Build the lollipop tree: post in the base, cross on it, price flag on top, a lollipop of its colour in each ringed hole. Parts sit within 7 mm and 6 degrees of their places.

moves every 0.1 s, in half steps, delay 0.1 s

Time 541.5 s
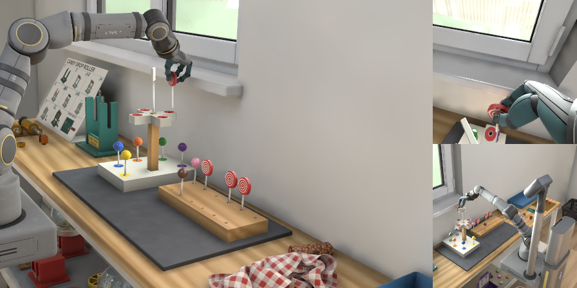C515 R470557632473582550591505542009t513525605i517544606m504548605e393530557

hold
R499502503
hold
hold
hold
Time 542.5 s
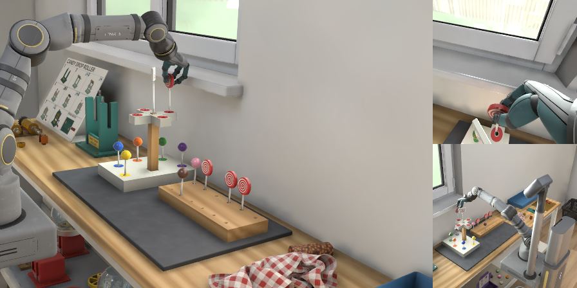C515 R469559634472583548590506543009t513525605i517544606m504548605e392531559

R500520500
R499526498
R501530497
R501524497
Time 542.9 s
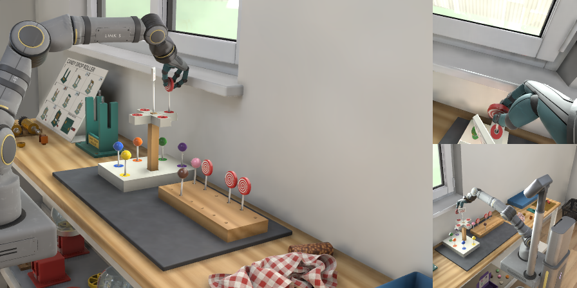C515 R468562635472585545590507543009t513525605i517544606m504548605e392531559

hold
R501504497
R501500497
hold
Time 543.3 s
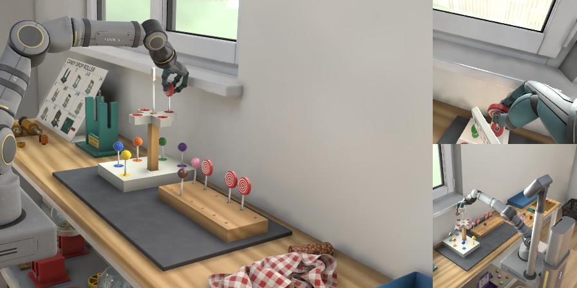C515 R468565634472585546590507543009t513525605i517544606m504548605e392531559

hold
Rt501503500
Rt500499500
Ri500501500m500501500
Rt500499500i500502501m500502500
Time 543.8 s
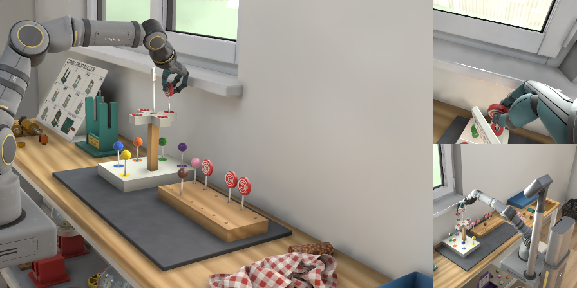C515 R468565634472585545590507543010t512523605i517544606m504548605e392531559

Rt500499500i500504501m500503500
Rt500498500i500505501m500504500
Rt500493499i499514500m500509500
Ri500515499m500509500
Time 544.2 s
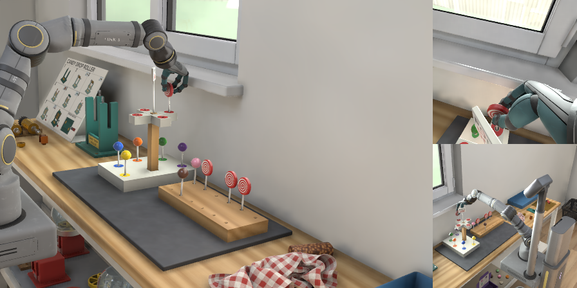C515 R468565634472585545590507543015t512521605i517547607m504551605e392531559

Rt501497499
Rt501501500i501505499
hold
Rt500502500
R502488495t500499500i500501500m500502500
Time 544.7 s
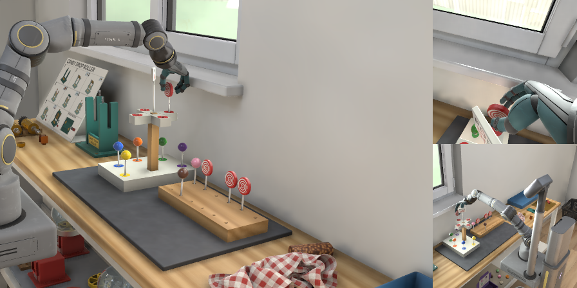C515 R468565634472585545590507543029t513518604i518560606m504559605e392531559

R507468489
R511454477497500499500
R511454464492498496500
R508464446486496490500
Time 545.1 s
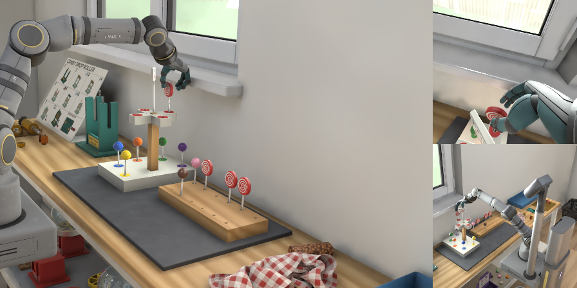C515 R469562633472585545590507543031t513517604i518561606m504561605e392531559

R507482425477492483500e483482481
R511500411469488479500
R516514407464486477500
R524526413462486475500
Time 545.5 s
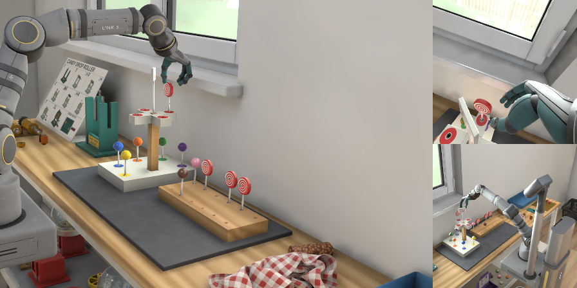C515 R470558623478591535589504545031t513517604i518561606m504561605e391528556

R530536423461486474500
R534544435459486474500
R538550446458486472500
R541556455459488474500
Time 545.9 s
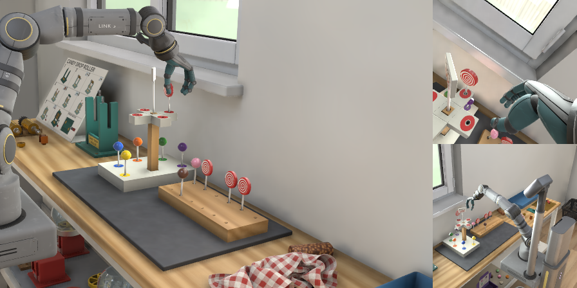C515 R475563609489598514586502551031t513517604i518561606m504561605e389527554

R542560464461486474500
R544564469461486474500
R544568474461486474500
R544574476460486472500e498534543
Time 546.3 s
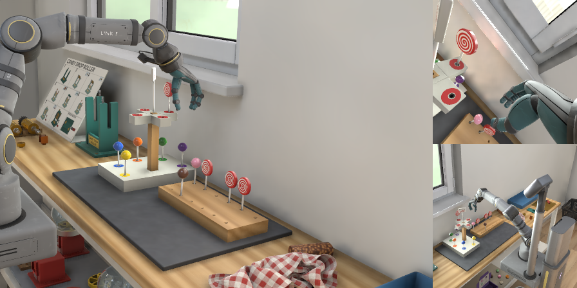C515 R482573602504600491582502557031t513517604i518561606m504561605e389529557

R543578478460486472500
R541584479460486472500
R541592477461488474500
R536594476464488477500
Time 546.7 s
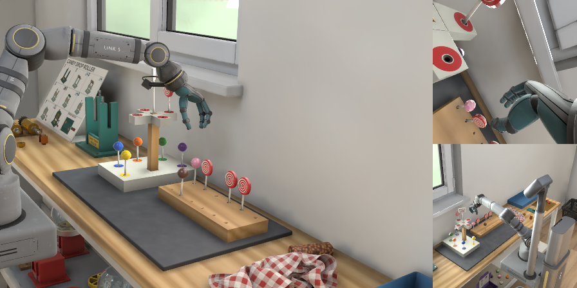C515 R489585598520594471578503563031t513517604i518561606m504561605e389535564

R530588477469490479500
R521568482478492485500
R511542488
hold
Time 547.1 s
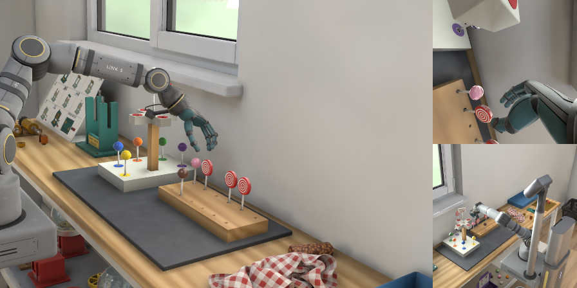C515 R495599594532584456575506566031t513517604i518561606m504561605e389541570

hold
hold
hold
hold
hold
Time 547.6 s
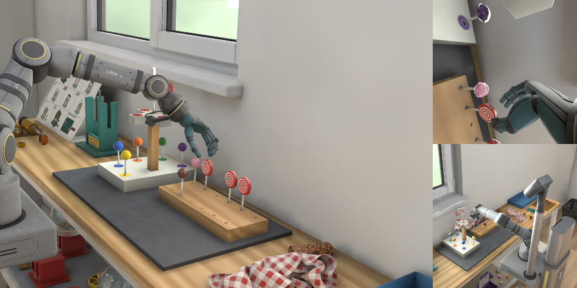C515 R495601593534582454574506567031t513517604i518561606m504561605e389542571

R504512494
R507524489502498499500
R510534486
R510534486
R510532486
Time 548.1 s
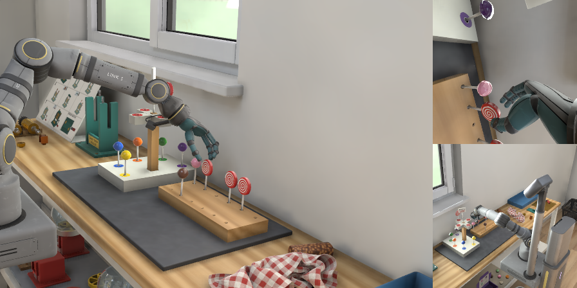C515 R496604592535582455574506567031t513517604i518561606m504561605e390542571

R509530488
R506522494
hold
hold
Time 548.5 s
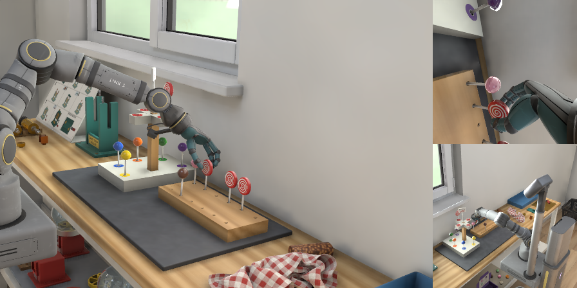C515 R497609590535582455573505568031t513517604i518561606m504561605e392543571

R501500497t500503500i500496500m500498500
Rt500505500i500494500m500496500
Rt500505500i500494500m500496500
Rt500505500i500494500m500496500
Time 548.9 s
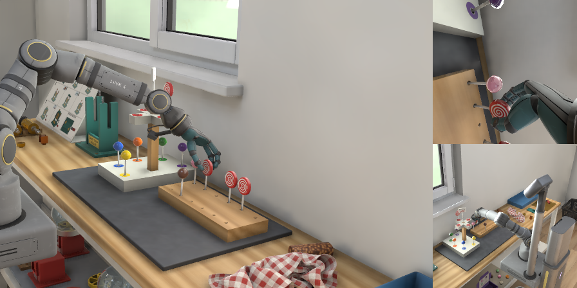C515 R497609590535582455573505568027t513519605i518558606m504560605e392543571

Rt500504500i500494500m500496500
Rt500504500i500494500m500496500
Rt500504500i500494500m500496500
Rt500504500i500494500m500496501
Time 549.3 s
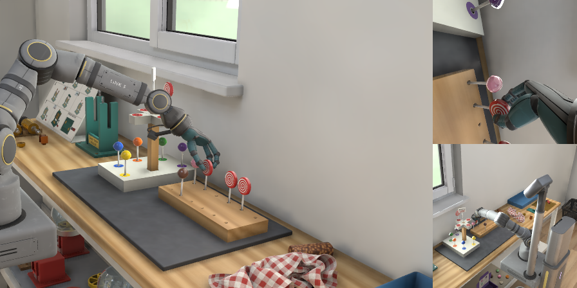C515 R497609590535582455573505568016t513524605i518551606m504555605e392543571

Rt500505500i500493499m500496500
Rt499500500i500498499m500495500
Rm500494500
Rt500500499
